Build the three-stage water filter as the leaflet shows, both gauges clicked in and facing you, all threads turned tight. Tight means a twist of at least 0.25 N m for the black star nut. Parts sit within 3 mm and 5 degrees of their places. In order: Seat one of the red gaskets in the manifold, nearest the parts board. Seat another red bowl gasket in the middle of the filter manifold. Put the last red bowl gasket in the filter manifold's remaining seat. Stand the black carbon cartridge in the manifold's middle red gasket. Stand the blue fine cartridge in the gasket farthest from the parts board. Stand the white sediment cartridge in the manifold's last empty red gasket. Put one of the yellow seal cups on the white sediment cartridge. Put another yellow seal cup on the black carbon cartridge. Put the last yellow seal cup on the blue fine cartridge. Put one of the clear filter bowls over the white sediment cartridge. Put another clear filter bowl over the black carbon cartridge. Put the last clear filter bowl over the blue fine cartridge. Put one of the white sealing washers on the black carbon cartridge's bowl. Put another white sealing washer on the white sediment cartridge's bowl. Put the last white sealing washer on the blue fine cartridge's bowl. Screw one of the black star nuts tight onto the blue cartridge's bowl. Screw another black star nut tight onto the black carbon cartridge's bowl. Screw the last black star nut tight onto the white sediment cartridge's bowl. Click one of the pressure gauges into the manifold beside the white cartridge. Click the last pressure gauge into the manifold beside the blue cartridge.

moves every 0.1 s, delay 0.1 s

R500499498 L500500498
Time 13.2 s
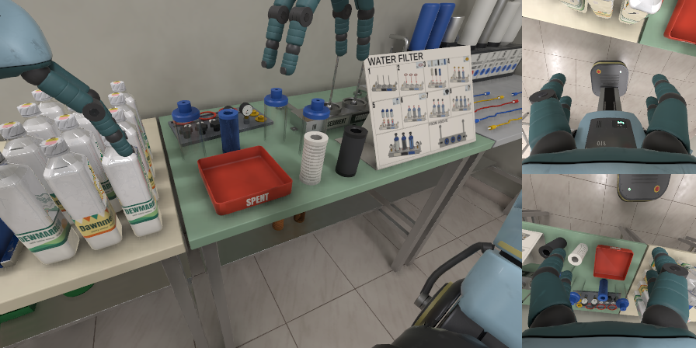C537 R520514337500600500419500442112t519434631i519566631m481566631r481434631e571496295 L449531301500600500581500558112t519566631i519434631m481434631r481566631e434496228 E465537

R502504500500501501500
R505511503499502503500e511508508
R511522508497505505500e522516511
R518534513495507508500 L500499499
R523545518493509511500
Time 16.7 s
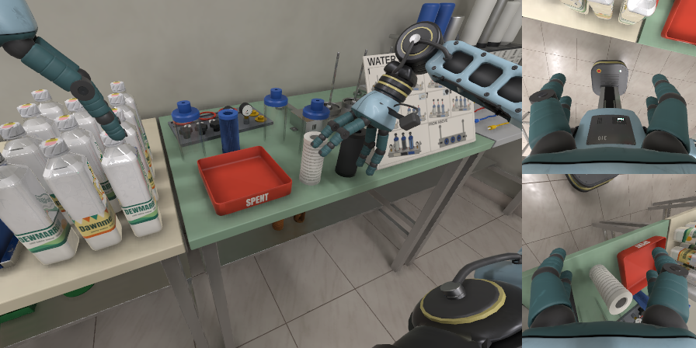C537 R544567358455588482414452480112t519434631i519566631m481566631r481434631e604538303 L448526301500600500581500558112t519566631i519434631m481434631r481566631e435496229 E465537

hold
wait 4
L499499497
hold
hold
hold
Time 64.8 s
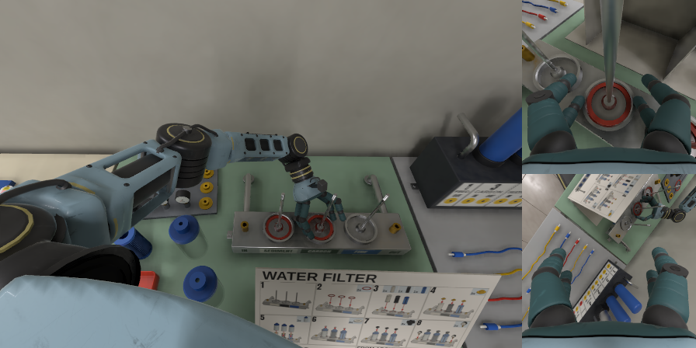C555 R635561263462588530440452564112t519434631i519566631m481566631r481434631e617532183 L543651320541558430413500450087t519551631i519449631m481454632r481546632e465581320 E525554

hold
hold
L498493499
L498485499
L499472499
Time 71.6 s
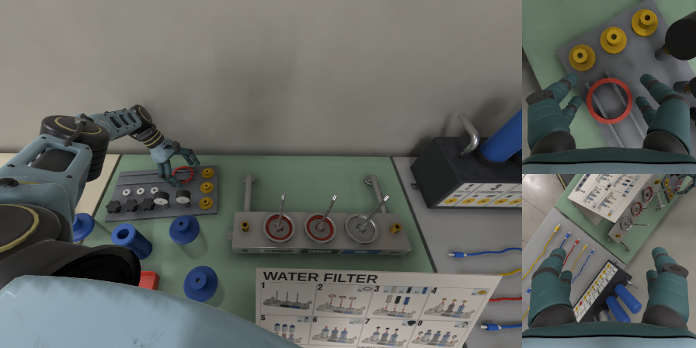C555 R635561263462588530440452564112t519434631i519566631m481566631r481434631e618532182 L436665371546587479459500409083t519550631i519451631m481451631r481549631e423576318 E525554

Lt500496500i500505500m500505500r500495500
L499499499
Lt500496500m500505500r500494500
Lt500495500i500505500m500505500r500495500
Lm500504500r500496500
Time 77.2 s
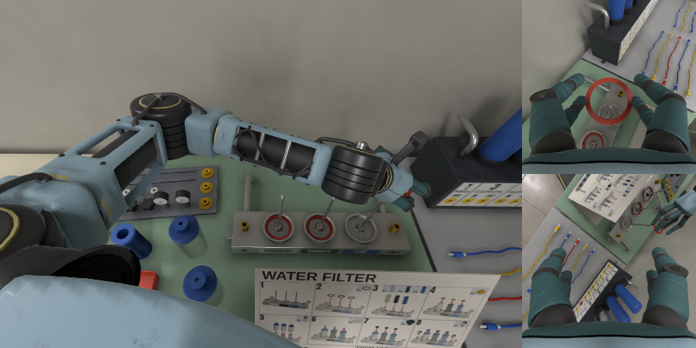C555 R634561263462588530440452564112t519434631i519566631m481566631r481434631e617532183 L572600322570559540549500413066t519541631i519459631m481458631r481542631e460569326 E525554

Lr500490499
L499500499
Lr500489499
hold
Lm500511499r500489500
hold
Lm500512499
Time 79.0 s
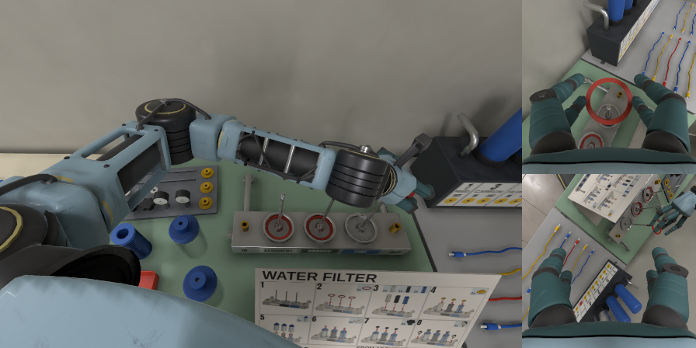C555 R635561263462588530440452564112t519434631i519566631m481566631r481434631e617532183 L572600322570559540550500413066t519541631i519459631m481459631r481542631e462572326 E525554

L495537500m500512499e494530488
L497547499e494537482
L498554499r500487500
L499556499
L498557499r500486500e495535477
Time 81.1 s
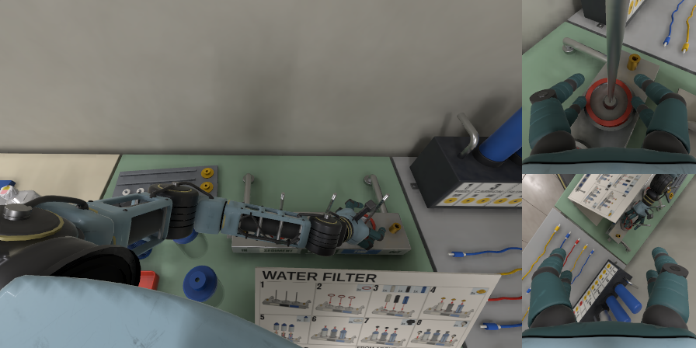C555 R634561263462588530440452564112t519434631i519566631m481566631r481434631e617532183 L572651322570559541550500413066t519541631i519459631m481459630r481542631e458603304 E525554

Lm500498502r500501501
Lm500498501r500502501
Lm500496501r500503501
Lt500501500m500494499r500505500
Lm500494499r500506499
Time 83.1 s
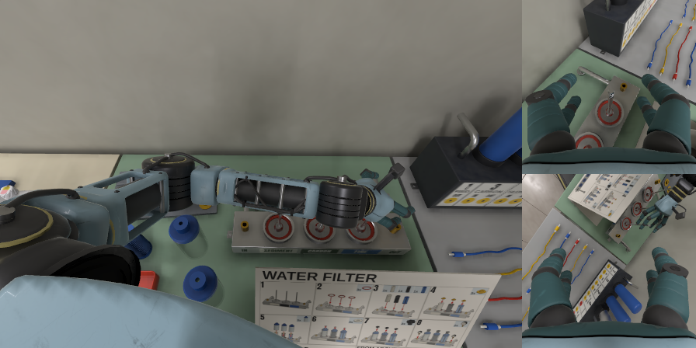C555 R635561263462588530440452564112t519434631i519566631m481566631r481434631e617532183 L572616322570559541550500414087t519552631i519449631m481449631r481551631e458593314 E525554

L498458499t500498500i500501500m500501500r500499500e508485509
L499469500t500495501i500507501m500507501r500493501
L499481500t500496500i500504500m500503500r500496500
Li500504500m500508500
Lt500497499i500503499m500502499r500497499
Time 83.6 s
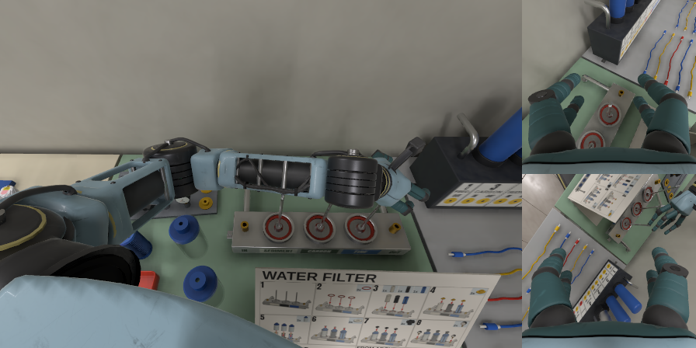C555 R635561263462588530440452564112t519434631i519566631m481566631r481434631e617532183 L571602322570559541550500414076t519546632i519454632m481454632r481546632e461588318 E525554

Lt500496500i500504500m500503500r500496500
Lt500496500i500504500m500503500r500496500
Lt500495500i500507500m500507500r500493500
Lt500499500i500501500m500500499r500499500
Lt500495500i500507500m500507500r500493500 B497500504
Lt500501500i500499500m500499500r500501500 B490501515
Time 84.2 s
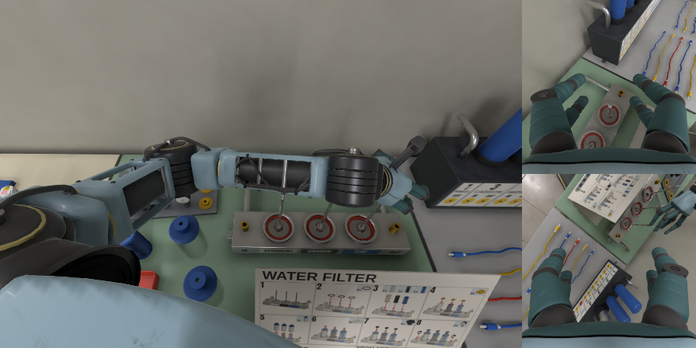C555 R635561263462588530440452564112t519434631i519566631m481566631r481434631e617532183 L572601322570559541550500414063t519540631i519461631m481461631r481539631e461588318 E525554

Lt500501500 B479501531
B468502547
B459502559
B454502567
B452501570
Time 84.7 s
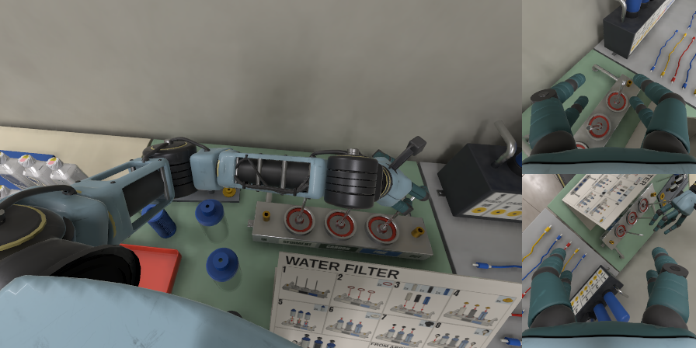C555 R634561262462588530440452564112t519434631i519566631m481566631r481434631e616531181 L571601321570559541550500414063t519540631i519460631m481460631r481540631e460588317 E525554

B453501569
B457501564
B464501555
B472501541
B483501525
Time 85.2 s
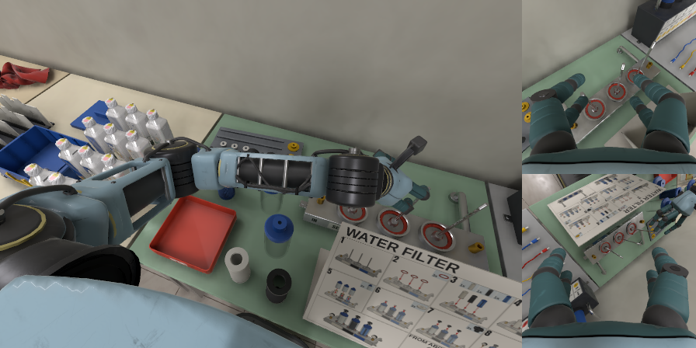C555 R635561263462588530440452564112t519434631i519566631m481566631r481434631e618532184 L572601322570559541550500414064t519540631i519460631m481460631r481540631e462588318 E525554

hold
hold
hold
hold
hold
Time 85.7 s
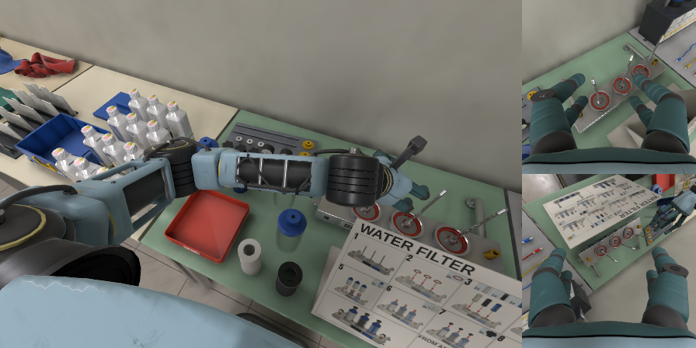C555 R635561263462588530440452564112t519434631i519566631m481566631r481434631e617532183 L572602322570559541550500414064t519540631i519460631m481460631r481540631e461588317 E525554

hold
hold
hold
hold
hold
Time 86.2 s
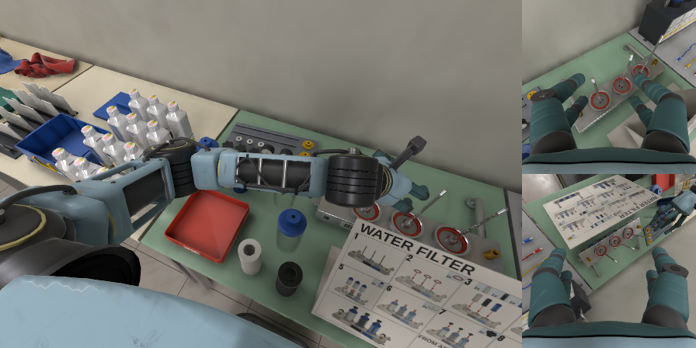C555 R635561263462588530440452564112t519434631i519566631m481566631r481434631e617532183 L572601322570559541550500414064t519540631i519460631m481460631r481540631e461588318 E525554

hold
hold
E496500
E476502
E445505
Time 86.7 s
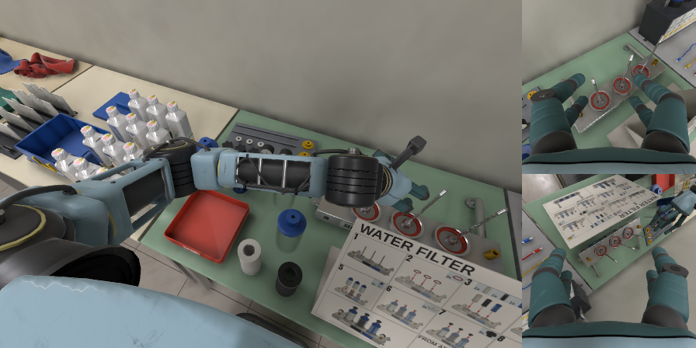C555 R634561263462588530440452564112t519434631i519566631m481566631r481434631e617532183 L571601322570559541550500414064t519540631i519460631m481460631r481540631e461588318 E525554

E414508
E396510
E397510
E419508
E451505
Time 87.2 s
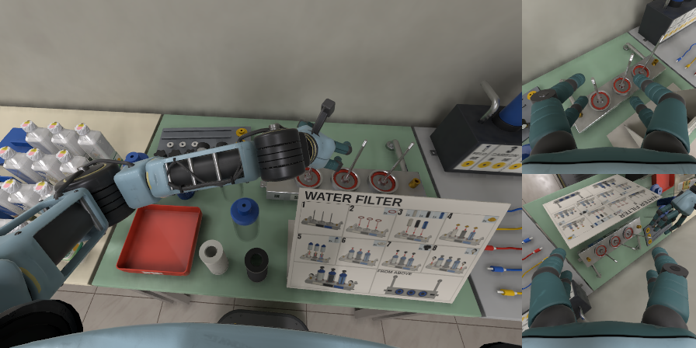C557 R612560313453588512419452535112t519434631i519566631m481566631r481434631e628531233 L531601343548559565580500440064t519540631i519460631m481460631r481540631e431587295 E501556

hold
hold
hold
hold
hold
hold
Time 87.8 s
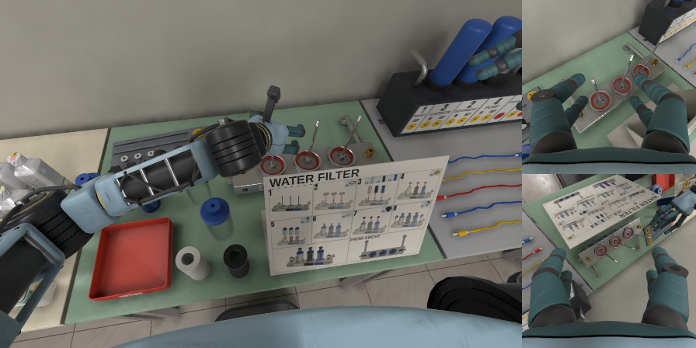C558 R597560331452588504415452521112t519434631i519566631m481566631r481434631e626531254 L512600346536559572589500455064t519540631i519460631m481460631r481540631e422587282 E492557

L498492497
L497485494498502501500
L493483486495505503500
L489486478491508505500
L485491469488512508500
L482494464486514509500e483485502
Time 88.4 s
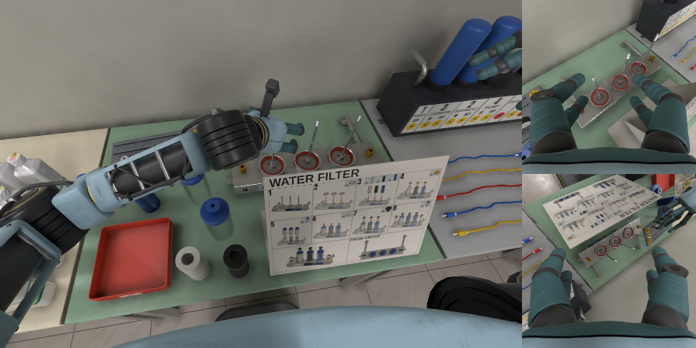C558 R597560331452588504415452521112t519434631i519566631m481566631r481434631e626531254 L511597344537562569588500452064t519540631i519460631m481460631r481540631e420584283 E492557

L481497460485515511500e484484502
L481498459485515511500
L481498459485515512500
L482498459485515513500
L482498459486516514500
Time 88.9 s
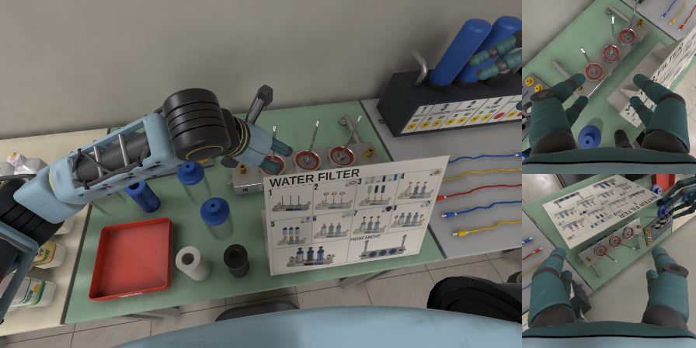C558 R597560331452588504415452521112t519434631i519566631m481566631r481434631e626531254 L504595327539580546576500435064t519540631i519460631m481460631r481540631e414579283 E492557

L482499459486516515500
L482498459487516515500
L481499459488515515500e500487506
L482500459489515516500e498479508
L482503459489515517500e496471510
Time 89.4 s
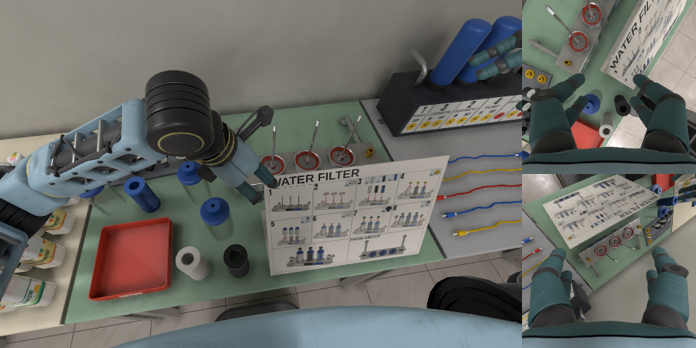C558 R597560331452588504415452521112t519434631i519566631m481566631r481434631e626531254 L497595310530593523560500420064t519540631i519460631m481460631r481540631e412575284 E492557

L482509459490515517500e497471509
L483518459490515517500e498473508
L484533462491514516500e499485504
L485546466493512514500e501500500
L488557474495509511500e500514496
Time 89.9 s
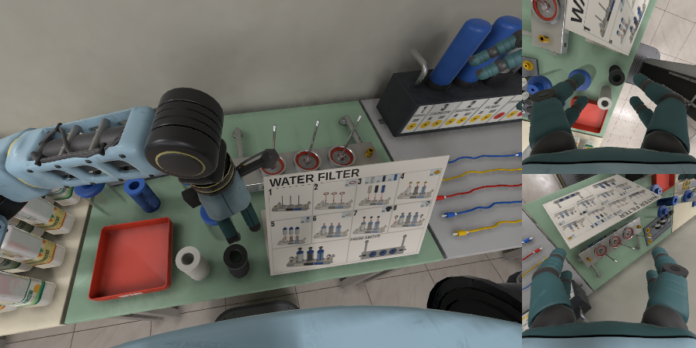C558 R597560331452588504415452521112t519434631i519566631m481566631r481434631e626531254 L491599295513599507544501410064t519540631i519460631m481460631r481540631e411565287 E492557

L492563482497506507500e501522493
L495562489498504504500e501523492
L497558494
L498546497
L499534498
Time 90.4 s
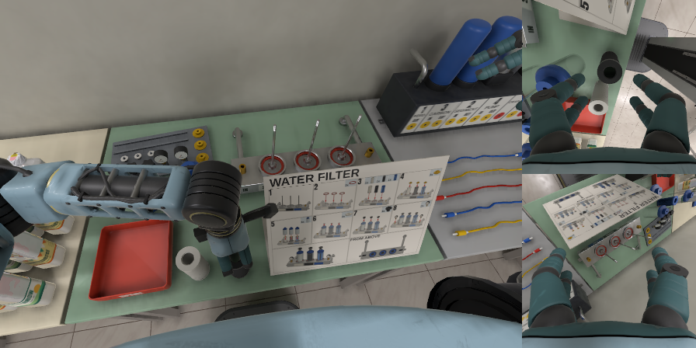C558 R597560331452588504415452521112t519434631i519566631m481566631r481434631e626531254 L487622287500600500534500406064t519540631i519460631m481460631r481540631e411572285 E492557

L499519498
L499509498
hold
hold
hold
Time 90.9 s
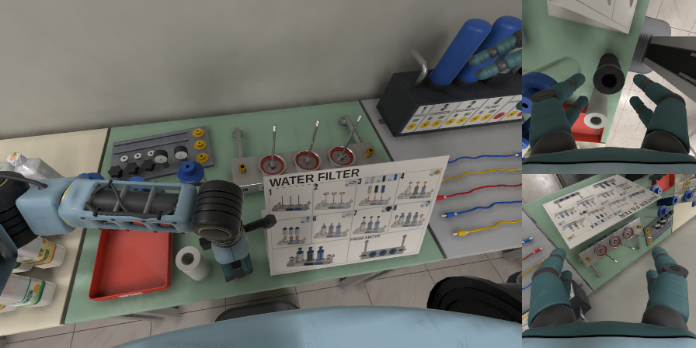C558 R597560331452588504415452521112t519434631i519566631m481566631r481434631e626531254 L487633287500600500534500406064t519540631i519460631m481460631r481540631e411576283 E492557

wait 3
L499507499
L499515499
L499522499
L499525499
L499522499
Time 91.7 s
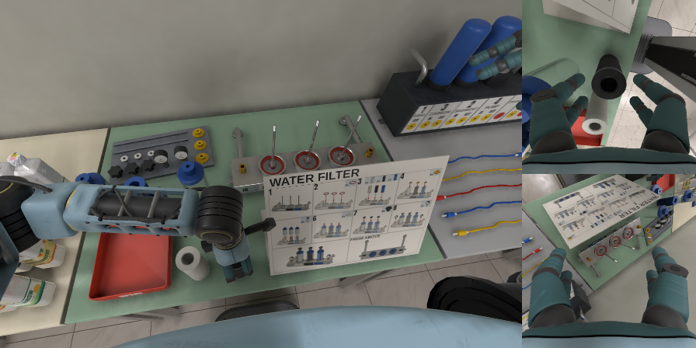C558 R597560331452588504415452521112t519434631i519566631m481566631r481434631e626531254 L487638287500600500533500406064t519540631i519460631m481460631r481540631e411577282 E492557

L499518498
L499510499
hold
hold
Lt500494500i500506500m500505500r500494500
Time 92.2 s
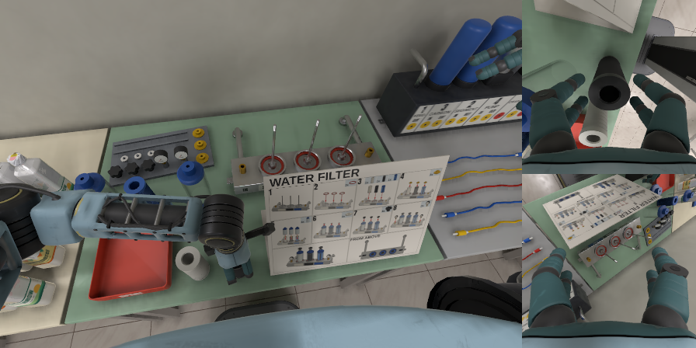C558 R597560331452588504415452521112t519434631i519566631m481566631r481434631e626531254 L487644287500600500534500406064t519540631i519460631m481460631r481540631e411580281 E492557

Lt500488500i500512500m500511500r500488500
Lt500488500i500512500m500512500r500488500
Lt500488500i500512500m500512500r500488500
Lt500497499i500505499m500505499r500496499
L499500499t500494498i500511497m500510497r500490497
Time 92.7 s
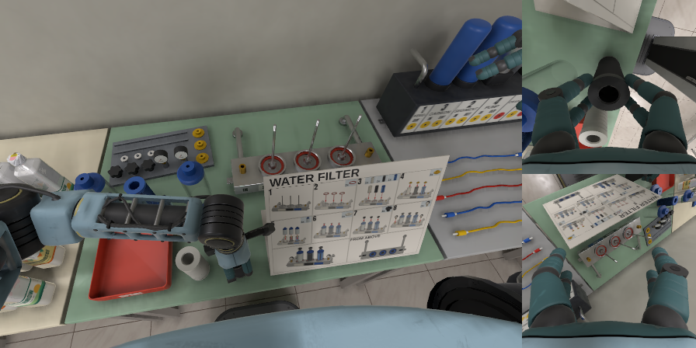C558 R597560331452588504415452521112t519434631i519566631m481566631r481434631e626531254 L487644287500600500534500406040t519528631i519471632m481471632r481528631e411580281 E492557

Lt500489496i500519494m500518494r500482494
Lt500487496i500520494m500519494r500480494
Lt500490498i500517496m500515496r500484496
Lt500491498i500516496m500514496r500485496
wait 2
L499493499
L499486499
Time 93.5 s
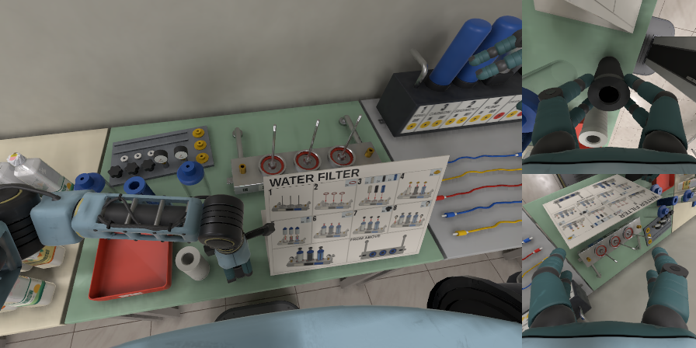C558 R597560331452588504415452521112t519434631i519566631m481566631r481434631e626531254 L487644287500600500534500406038t519527630i519473631m481473631r481527630e411580281 E492557

L499476499e500489506
L499466499e500484508
L500453499t500490498i500517495m500515496r500484496
L500442499t500488497i500520494m500517495r500482495
L500435499t500487497i500522493m500520494r500479494
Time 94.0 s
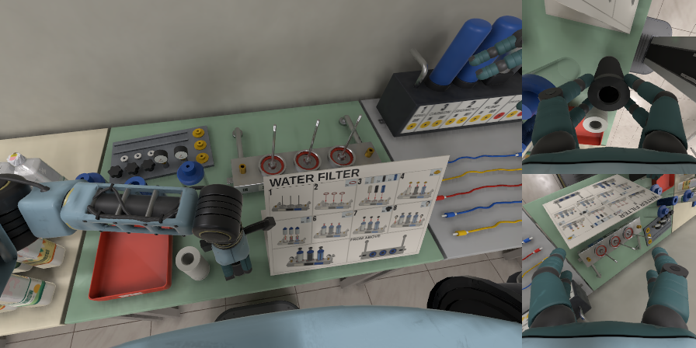C558 R597560331452588504415452521112t519434631i519566631m481566631r481434631e626531254 L487634287500600500534500406038t519527630i519473631m481473631r481527630e410576283 E492557

L499431498t499486496i500523492m500521493r500478493
L499430498e506462515
L499429499e504453515
L499429499e503441513
Re500500502 L499430498e503437509
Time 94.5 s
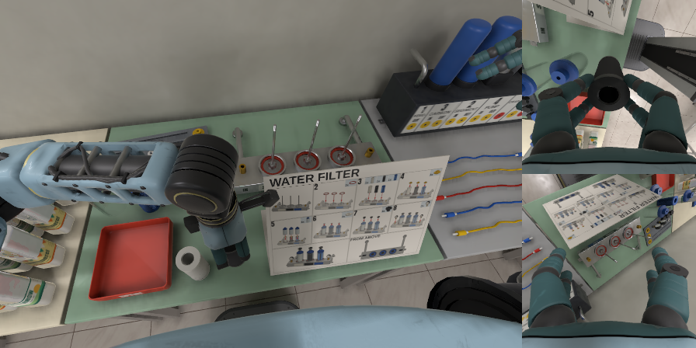C558 R597560331452588504415452521112t519434631i519566631m481566631r481434631e626531254 L487607287501600501534500406037t519526630i519473631m481473630r481526630e411563288 E492557

L499434498e504441504
L500439498e505451501
L500451498e503459498
L500464498e502465496
L499478499e500476496
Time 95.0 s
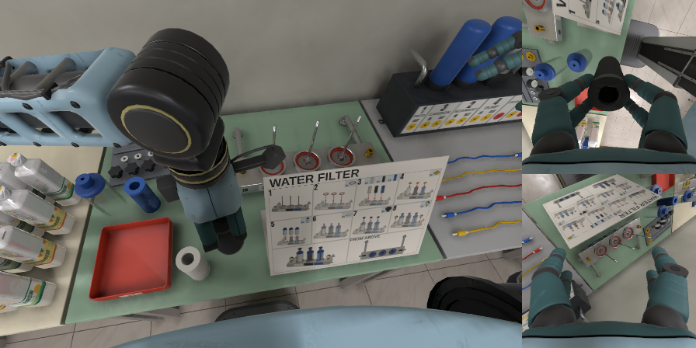C558 R597560331452588504415452521112t519434631i519566631m481566631r481434631e626531254 L487581287500600500534500406037t519526630i519473631m481473630r481526630e412541290 E492557

L499489499
hold
hold
hold
B500498499
B500491496
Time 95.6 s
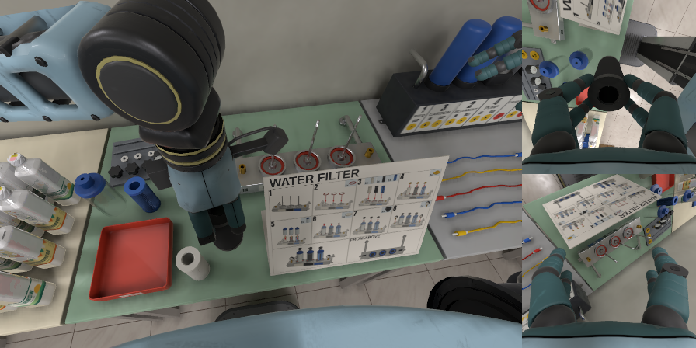C558 R597560331452588504415452521112t519434631i519566631m481566631r481434631e626531254 L487576287500600500534500406037t519526630i519473631m481473630r481526630e412535289 E492557

B499482493
B498472489
B498463485
L505499499500500501500 B498455481
B497450479
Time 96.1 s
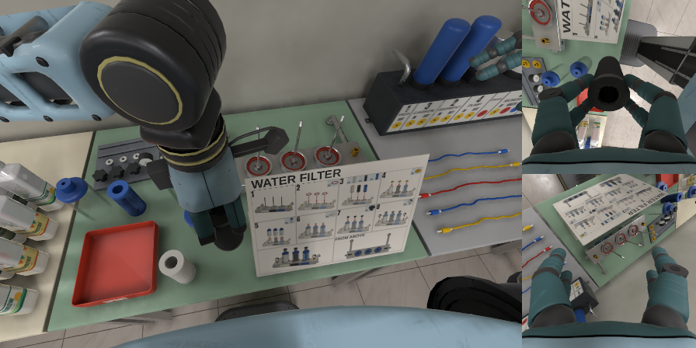C558 R598560331452588504414453521112t519434631i519566631m481566631r481434631e628531254 L488576287501600500534500406037t519526630i519473631m481473630r481526630e414535289 E492557

B496446478
B496444477
B497443476
B497443476
B497446478
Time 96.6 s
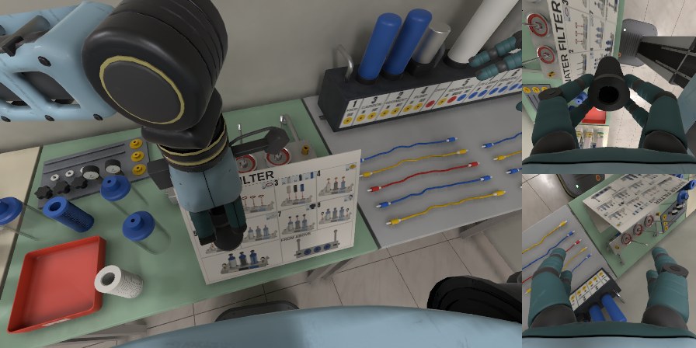C558 R597560331452588504415452521112t519434631i519566631m481566631r481434631e626531254 L487576287500600500534500406037t519526630i519473631m481473630r481526630e412535289 E492557

B497451480
B497457482
B497464485
B498472488
B499481492
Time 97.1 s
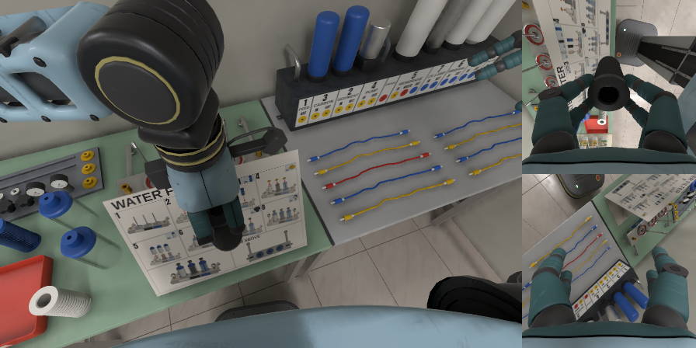C558 R596561331452588504415452521112t519434631i519566631m481566631r481434631e625531254 L486576286500600500534500406037t519526630i519473631m481473630r481526630e410535288 E492557

hold
hold
hold
hold
hold
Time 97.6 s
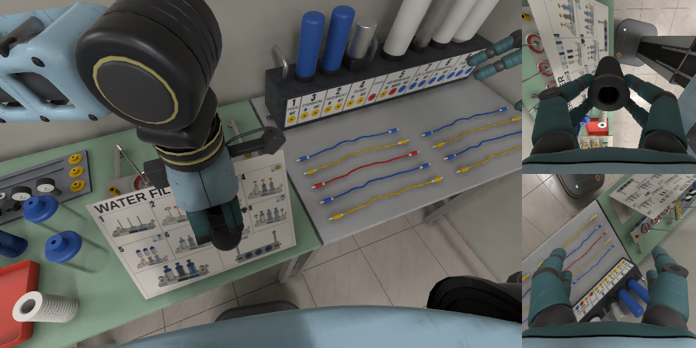C558 R596560331452588504415452521112t519434631i519566631m481566631r481434631e626531254 L487576287500600500534500406037t519526630i519473631m481473630r481526630e411536288 E492557

hold
hold
hold
hold
E501499
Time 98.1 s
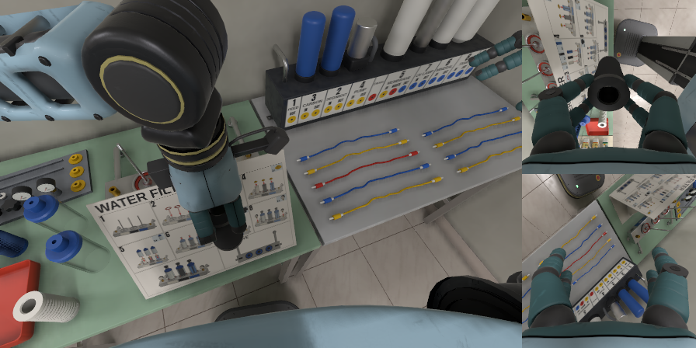C558 R597561331452588504415452521112t519434631i519566631m481566631r481434631e626531254 L487576287500600500534500406037t519526630i519473631m481473630r481526630e412535289 E492557

R499499498 E514495
E541487
E576477
E606469
E622464
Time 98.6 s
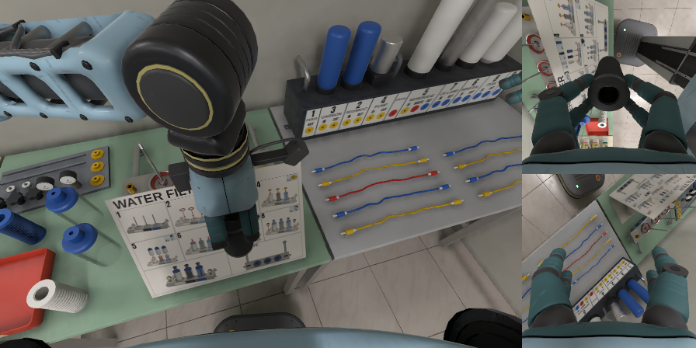C555 R609561317453588511418452532112t519434631i519566631m481566631r481434631e628532237 L494577288500600500521500402037t519526630i519473631m481473630r481526630e420536300 E499555

E620465
E599471
E564481
hold
hold
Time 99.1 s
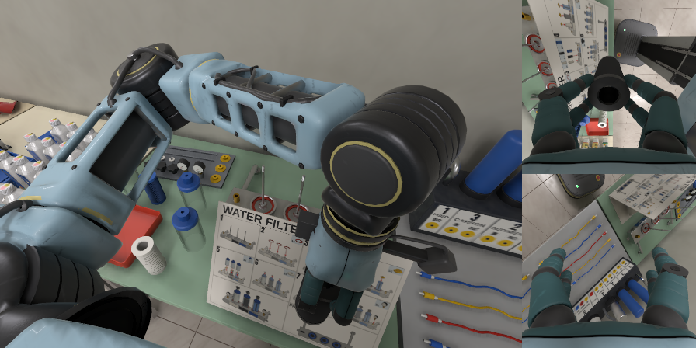C546 R637564245466588534448452571112t519434631i519566631m481566631r481434631e610535167 L525580282500600500465500406037t519526630i519473631m481473630r481526630e468539331 E532545

hold
hold
hold
hold
L499492501
L499486505500498500500
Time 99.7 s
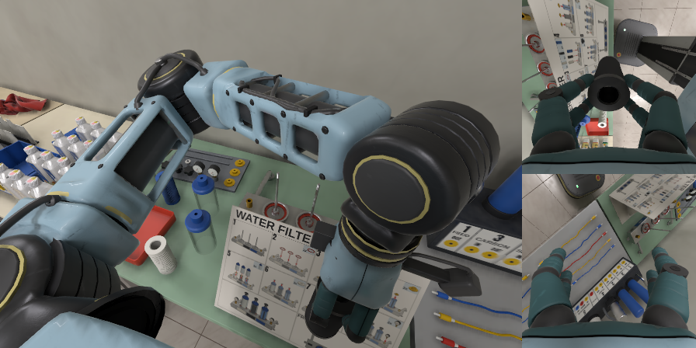C545 R638564239467588535451452573112t519434631i519566631m481566631r481434631e608535163 L527580280500600500461500408037t519526630i519473631m481473630r481526630e473539333 E534545

L501484519500494500500e489492501
L503487535500490500500e478488502
L506492550500486500500e472492504
L508495560500483500500e472498505
L508498565500482500500e477503504
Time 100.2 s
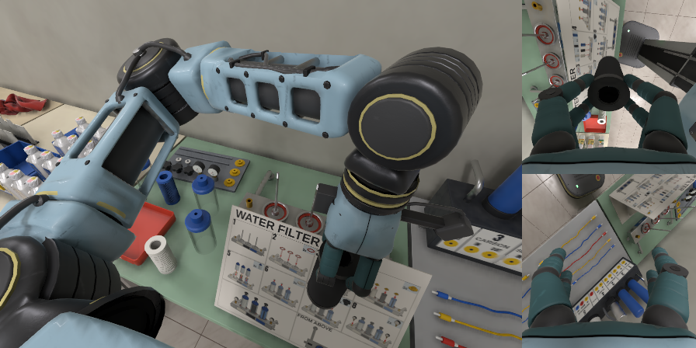C545 R638564239467588536451452573112t519434631i519566631m481566631r481434631e607535163 L528575290500600500470500405037t519526630i519473631m481473630r481526630e467536333 E534545

L509499567501481500500
L509500567501481500500
L509499567501481499500
L508500567501481499500
L508500568501481499500
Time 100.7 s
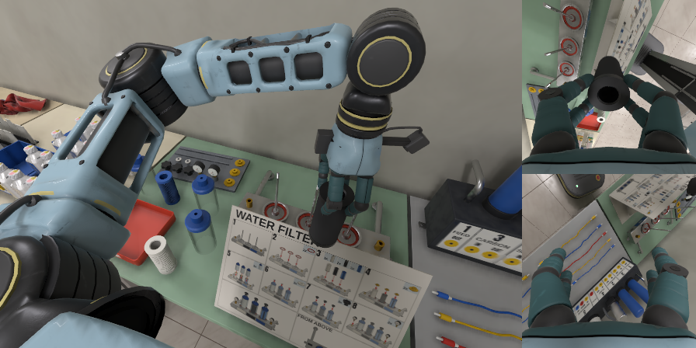C545 R638564239467588536451452573112t519434631i519566631m481566631r481434631e607535163 L532575319500600499498499400037t519526630i519473631m481473630r481526630e460538334 E534545

L508500568501480500500
L508500568501481500500
L508499567501481500500e515497498
L509501565502481500500e520498497
L507508558502483499500e521500498
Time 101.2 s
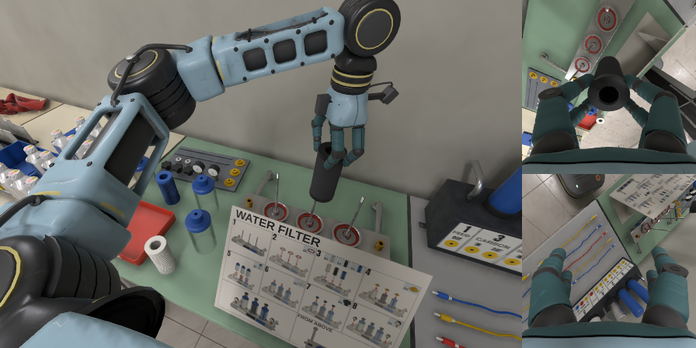C545 R638564239468588536451452573112t519434631i519566631m481566631r481434631e607535162 L536575346500600498525498403037t519526630i519473631m481473630r481526630e462539334 E534545

L506516548502486499500e519505498
L503521532502491499500e511506499
L501521518501495500500e508509500
L500515506501498500500e503506500
L499508501
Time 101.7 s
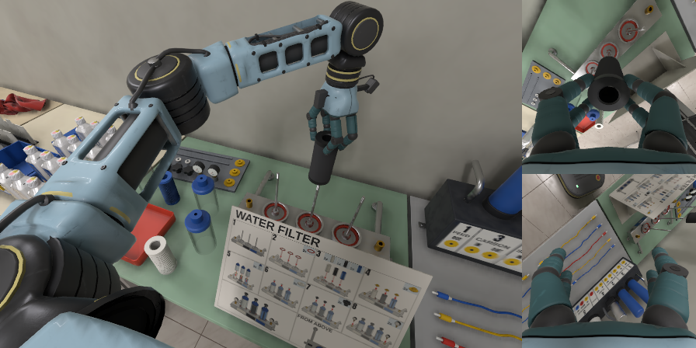C545 R638564239467588535451452573112t519434631i519566631m481566631r481434631e607535162 L538582362500600499540499408037t519526630i519473631m481473630r481526630e468540333 E534545

hold
hold
hold
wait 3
L500505498
L501512497
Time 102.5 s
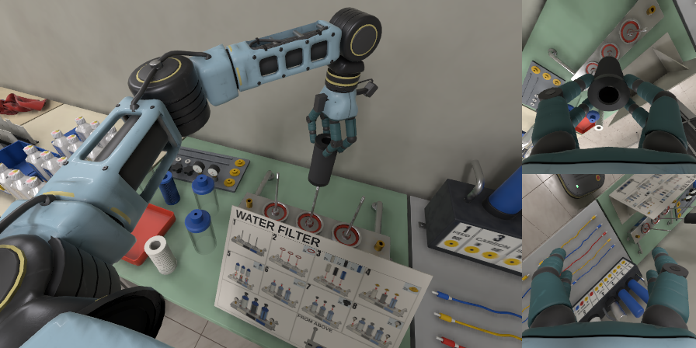C545 R638564239467588535451452573112t519434631i519566631m481566631r481434631e607535162 L538583362500600500540500408037t519526630i519473631m481473630r481526630e468541334 E534545

L501525497
L500536498
L499546499
L499553499
L498556499
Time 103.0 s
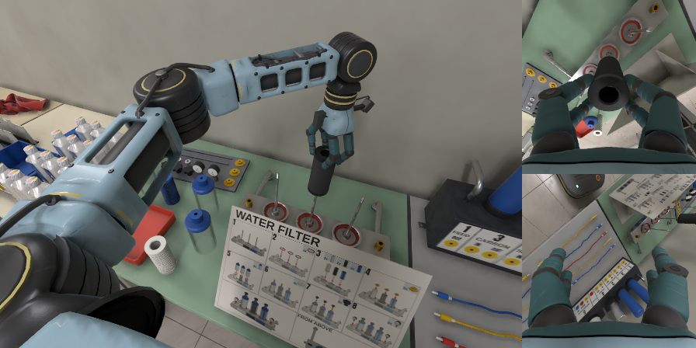C545 R638564239467588535451452573112t519434631i519566631m481566631r481434631e607535162 L539594362500600500540500408037t519526630i519473631m481473630r481526630e467546334 E534545

L498557499e499524500
L498556499e500523499
L498555499e502522498
L498552499e505521498
L499546499
